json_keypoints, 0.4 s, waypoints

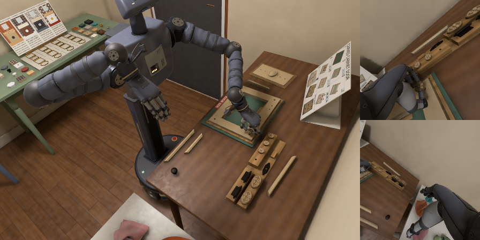R 401 -300 451, 0 0 -100, 100 0 0, 96, tips 15 -12 123, 21 106 124, 4 106 125, -13 107 122, -28 104 102. L 605 95 51, 0 0 -100, -100 0 0, 14, tips 17 -26 106, 17 -67 108, 6 -44 64, -10 -43 57, -21 -41 52. Base. Camera 919 -704 1052, -49 49 -72, 78 61 -11
{"right": {"points": [400.8, -300.6, 571.3, 342.7, -300.5, 451.3, 458.7, -300.4, 451.3], "thumb": [15.0, -12.1, 123.1], "index": [21.1, 105.7, 124.2], "middle": [4.0, 106.3, 125.3], "ring": [-12.5, 106.7, 121.6], "little": [-28.2, 104.4, 102.2]}, "left": {"points": [605.3, 95.7, 171.2, 588.2, 95.3, 51.2, 622.5, 95.4, 51.2], "thumb": [17.5, -26.2, 106.2], "index": [17.3, -66.7, 107.5], "middle": [6.3, -44.3, 64.4], "ring": [-10.2, -42.6, 57.3], "little": [-21.5, -41.0, 52.0]}, "base": [0.0, 0.0, 0.000]}

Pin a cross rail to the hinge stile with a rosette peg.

{"right": {"points": [400.7, -300.0, 571.6, 342.7, -299.9, 451.6, 458.7, -299.9, 451.6], "thumb": [14.9, -12.0, 123.1]}, "left": {"points": [605.6, 94.9, 167.6, 590.1, 95.5, 47.6, 620.9, 95.7, 47.6], "thumb": [17.3, -27.4, 105.3], "index": [17.8, -62.6, 105.8], "middle": [6.3, -44.5, 65.8], "ring": [-10.2, -41.7, 58.7], "little": [-20.9, -40.8, 53.1]}, "base": [0.0, 0.0, 0.001]}
